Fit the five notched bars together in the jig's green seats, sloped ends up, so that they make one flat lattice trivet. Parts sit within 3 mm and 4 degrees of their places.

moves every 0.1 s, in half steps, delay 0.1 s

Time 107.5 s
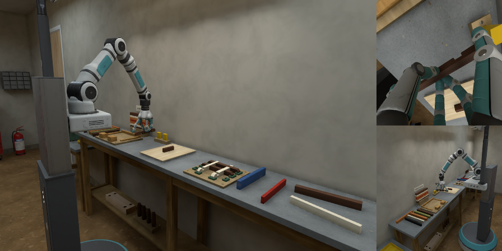C511 R426593665499600500584501446009t500487645i590471645m507511645r494511645l407470644e394453604

R574496400498472499500m493481488r507481488
R575496399500470500500
R575498399500468500500
R574498400498468499500
R574498403498468499500
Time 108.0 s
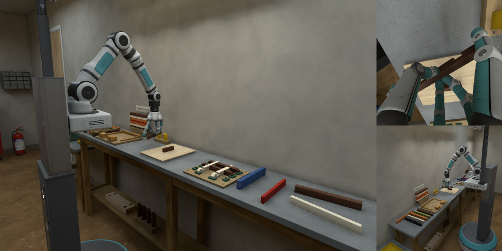C511 R447593637499600500596501472009t500487645i589471645m507511645r494511645l408470644e403450591

R574498400498468499500
R575498399498466499500
R574498400500466500500
R575500401500466500500
R575500401500466497500m494481488r506481487l501501500
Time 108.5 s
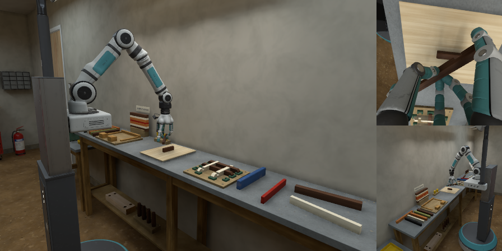C511 R467593610499600500600501503009t500487645i589471645m507511645r494511645l408470644e413450578

R575498401500466497500
R572498402498468499500
R572498402498468499500l502501501
R575498401498468499500
R574498400498470499500
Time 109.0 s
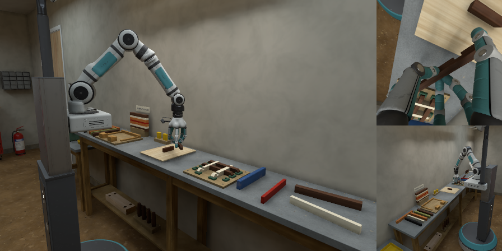C511 R488593582500600500594500535009t500487645i589471645m507510645r494511645l410471645e423455566

R572498402498470499500
R574498403498472499500t500523484m495481488r505480487
R574500403500474500500
R572504402500476500500
R571508403498478499500
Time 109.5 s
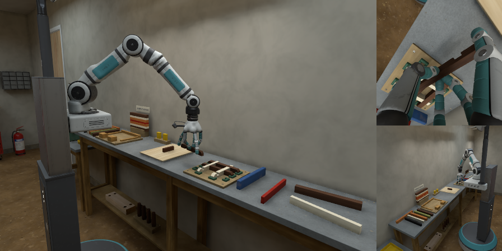C511 R507593558499600500582500557009t500487645i589471645m507510645r493510645l411471645e431463555

R568514408500480497500
R563522415500482497500
R550532430498486499500
R535538451498492499500
R519536474
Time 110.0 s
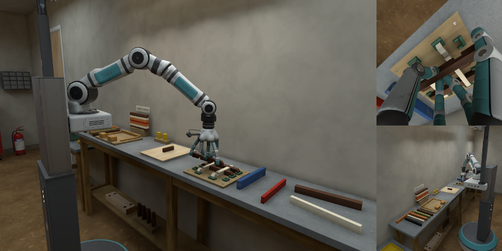C511 R527600532499600500570500571009t500487645i589471645m507510645r493510645l411471645e443483543

R505526489
R500512497m496481489r504480488
hold
hold
hold
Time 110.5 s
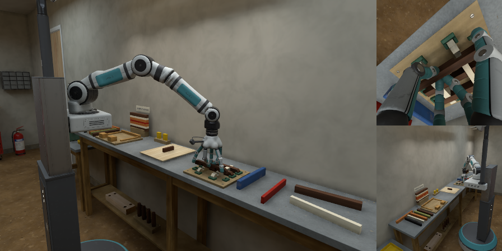C511 R529605529500600500570500572009t500487645i589471645m507510645r493510645l411471645e444486542

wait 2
R495498504500498500500
hold
Rm497481489r503480488
R496496502
hold
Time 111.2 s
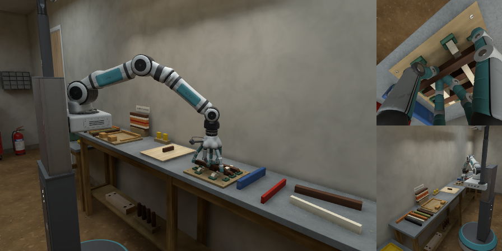C511 R528605530500600500569500572009t500487645i589471645m507510645r493510645l411471645e444486542

hold
R497504500499502502500
R497510500498504503500
R499514502
R497518500
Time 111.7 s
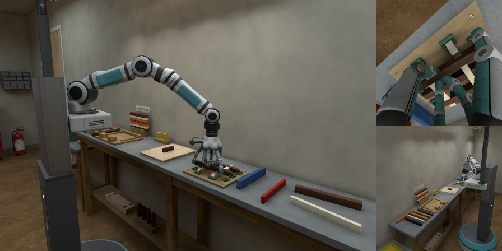C511 R528607530498600499570502571009t500487645i589471645m507510645r493510645l411471645e445487542

R496516499m498481490
R497514500
R498512499
R497512500
R497508500
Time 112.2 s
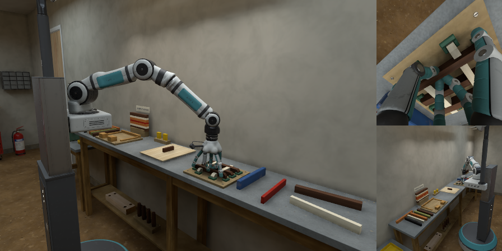C511 R528612530498600499570502571009t500487645i589471645m507510645r493510645l411471645e446490542

R497506500
hold
R497500500m499481490r502480488
hold
hold
R497496500t500520486m498484491r502482490
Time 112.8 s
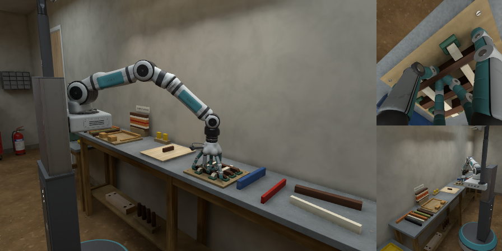C511 R528614530498600499570502571009t500486645i589471645m508510645r493510645l411471645e447492542

R497494500t500509495m499493497r501493496
Rt500499500m501500500r500501500
Rm501501500
R497494500r499501500
R497492500t500500499m501501500
R497486500t500499500m501501500r498501500
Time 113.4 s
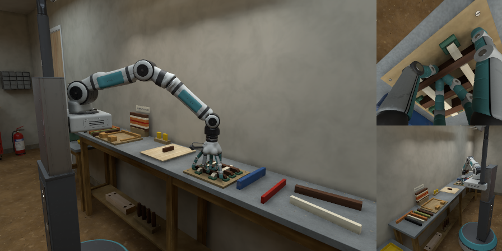C511 R528613530498600499570502571014t500484646i589471645m508512646r493512645l411471645e446491542

R497476500t500494500i506498497m505506500r495505500l494498497
R497460500t500489500i513496492m507509500r493509501l487496492
R496444499t500487500i518494489m508511500r492511501l484495490
R487426501500500497500t500488501i515495490m508511501r492511502l487496491
R476414503t500489501i510496492m507510501r492510501l490496492
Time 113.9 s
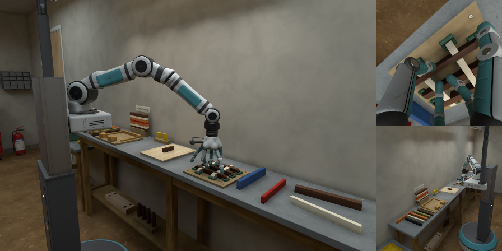C511 R528603530499600499570502571038t500472646i604466636m516521646r485521646l398467638e443482543

R459414503t500489501i505498495m507510501r492510501l492497494
R443422504502500501500t500489500i504499497m507510500r493510500
R440438504503500500500t500493500m505507500r495507500l497499497
R446456503
R459474503i502499498l499500499
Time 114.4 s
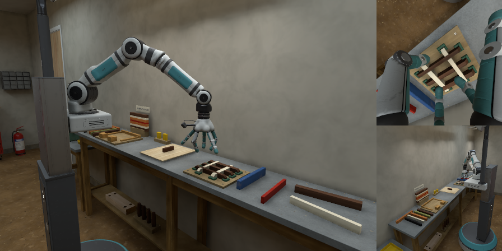C511 R515583531501600500571500571070t500456647i611464631m525535647r475535647l389464630e430462544

R473484503
R486492502
hold
hold
hold
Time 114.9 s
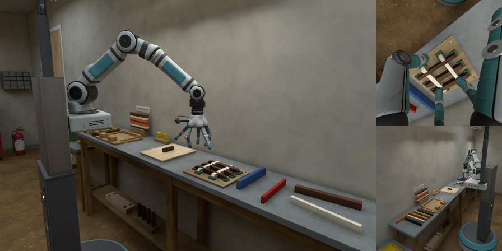C511 R511580532500600500571500571072t500456647i613463629m526535647r474536647l387464629e427459544

hold
hold
hold
hold
hold
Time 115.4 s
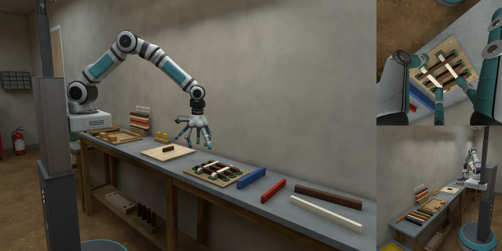C511 R511580532500600500570500571072t500456647i613463629m526535647r474536647l387464629e428459544

hold
hold
hold
hold
hold
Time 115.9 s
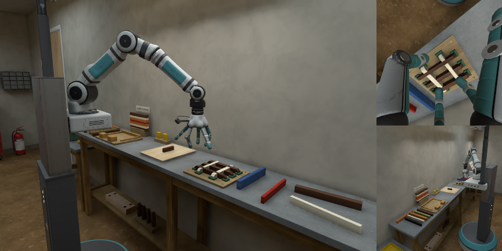C511 R511580532500600500570500571072t500456647i613463629m526535647r474536647l387464629e428459544

done
